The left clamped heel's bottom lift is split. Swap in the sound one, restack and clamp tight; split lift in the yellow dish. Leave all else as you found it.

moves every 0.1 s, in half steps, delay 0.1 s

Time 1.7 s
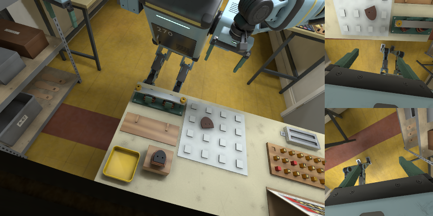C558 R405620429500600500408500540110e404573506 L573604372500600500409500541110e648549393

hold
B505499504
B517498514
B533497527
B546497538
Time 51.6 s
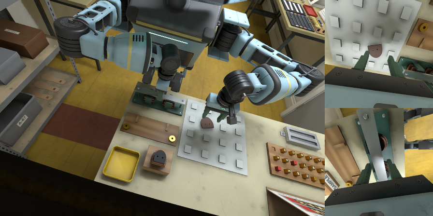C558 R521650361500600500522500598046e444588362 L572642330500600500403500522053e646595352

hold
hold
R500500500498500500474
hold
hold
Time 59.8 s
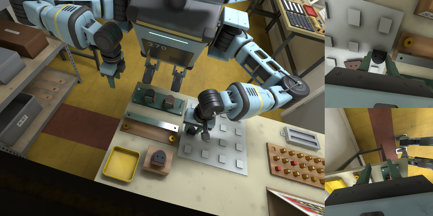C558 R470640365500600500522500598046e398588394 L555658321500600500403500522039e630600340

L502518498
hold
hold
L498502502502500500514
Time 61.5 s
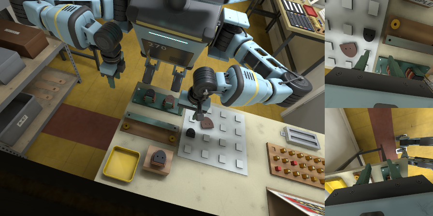C558 R470640365500600500522500598046e398588394 L545645336500600500403500522053e622593336

L445500583
L454508571e433488484
L465516552e445494489
L480528529
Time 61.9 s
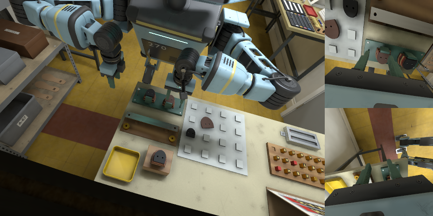C558 R470640365500600500522500598046e398588394 L533645354500600500403500522053e607591332

L493536512
L500530502
L500520500
L500510500
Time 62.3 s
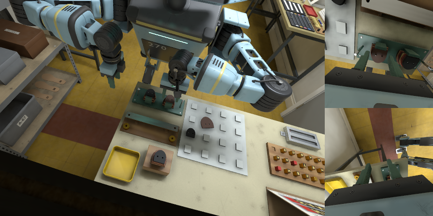C558 R470640365500600500522500598046e398588394 L531651358500600500402500522053e603594330

hold
hold
hold
L500500500500500500484
hold
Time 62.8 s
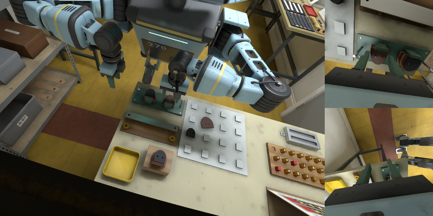C558 R470640365500600500522500598046e398588394 L531652358500600500403500522053e603595330

hold
L500500500500500500491
L500492500
L500478500
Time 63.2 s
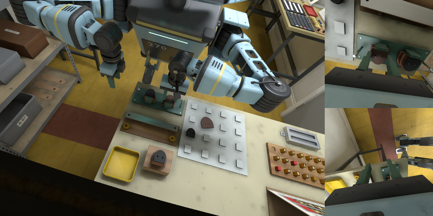C558 R470640365500600500522500598046e398588394 L531652358500600500402500522042e603595330

L502466494
L505462484
L514470463
L523486439
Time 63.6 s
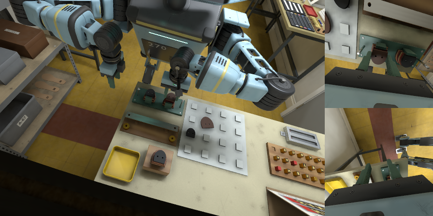C558 R470640365500600500522500598046e398588394 L531646356500600500403500522042e604592331

L530498420
L535502408
L537500404
L537500402e533500512
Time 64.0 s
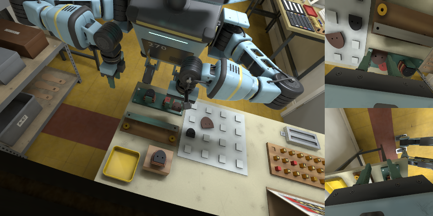C558 R470640365500600500522500598046e398588394 L537644340500600501403500522042e614593333

L537506402e527498511
L537514402
L535528408
L533546414
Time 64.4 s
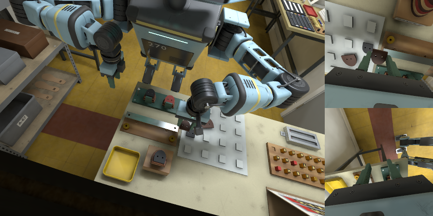C558 R470640365500600500522500598046e398588394 L545646318500600500403500522042e620594336

L524556431
L516558455
L507550478
L502534494
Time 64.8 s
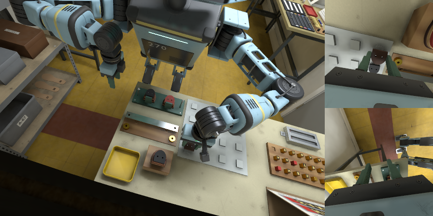C558 R470640365500600500522500598046e398588394 L551657303500600500402500522042e621600336

L500518500
hold
hold
L500502500500500500514
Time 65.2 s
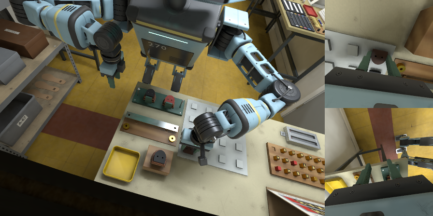C558 R470640365500600500522500598046e398588394 L551661302500600500402500522042e621602336

hold
hold
hold
hold
L500492500
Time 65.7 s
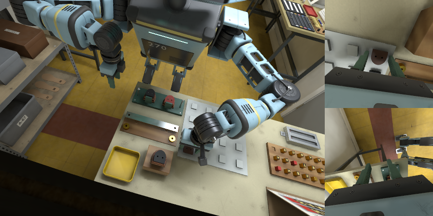C558 R470640365500600500522500598046e398588394 L551662302500600500402500522056e621603336

L500482502
L496464508e500478500
L491452519e500472500
L482450541e500474500
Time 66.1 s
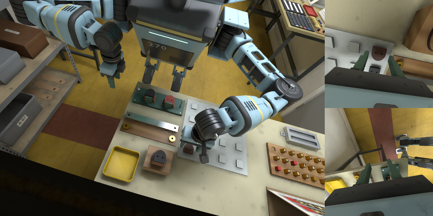C558 R470640365500600500522500598046e398588394 L551656303500600500402500522056e621600336

L476456567e498476500
L469468584
L465482594
L463496598
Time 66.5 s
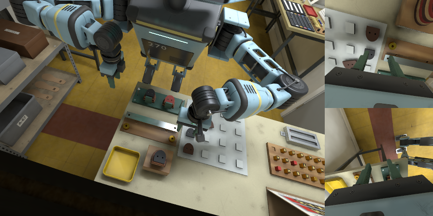C558 R470640365500600500522500598046e398588394 L545648319500600499403500522056e621595336

L463498598
L463500600e463490488
L463500598
L465500592
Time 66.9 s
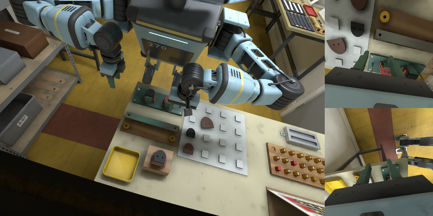C558 R470640365500600500522500598046e398588394 L537647341500600500403500522056e615594334

L468500582
L477502559
L486504537
L493516518
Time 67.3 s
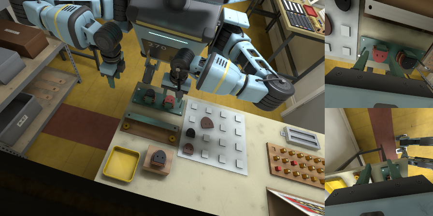C558 R470640365500600500522500598046e398588394 L531648356500600500403500522056e605593331

L498528506
L500530498
L502524498
L500512500
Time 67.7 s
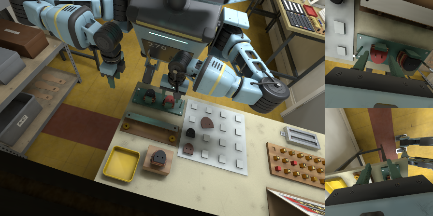C558 R470640365500600500522500598046e398588394 L531653358500600500402500522056e603596330

hold
L500500500
hold
L500500500500500500484
L500500500
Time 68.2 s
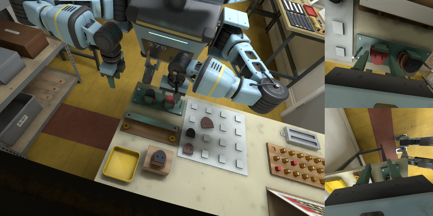C558 R470640365500600500522500598046e398588394 L531654358500600500403500522056e603597330

hold
L500500500500500500491
L500494500
L502466498
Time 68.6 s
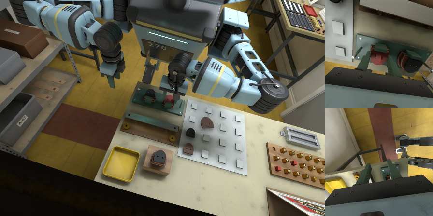C558 R470640365500600500522500598046e398588394 L531654358500600500403500522045e603597330

L504440496e508460504
L513450485e522466507
L529474472
L547490453
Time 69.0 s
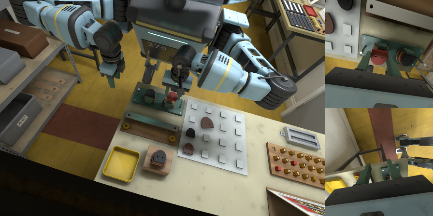C558 R470639365500600500522500598046e398588394 L533644356500600500403500522045e605592331

L563500440
L568500434
L568500434
L570500434
